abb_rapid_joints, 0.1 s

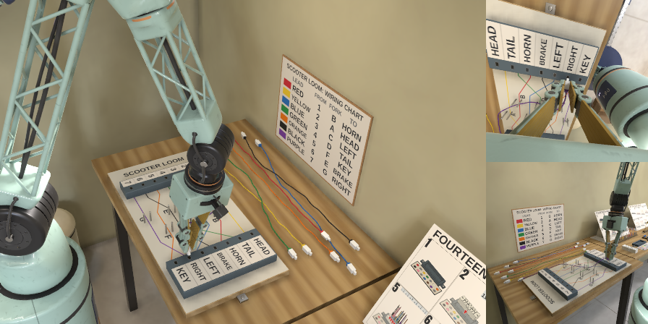R joints 26 17 144 18 31 43, 387 -118 97, -9 22 -97, -99 -8 7, 12. Torso joints 17. Camera 28 -967 1029, 42 69 -59, 87 -49 4
MoveAbsJ [26.4,16.8,143.7,17.8,30.8,42.9], vmax, fine, tool0;
g_MoveTo 11.6;
Set_torso [17.0];

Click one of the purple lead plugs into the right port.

MoveAbsJ [31.4,18.8,142.3,24.6,35.3,32.7], vmax, fine, tool0;
g_MoveTo 0.0;
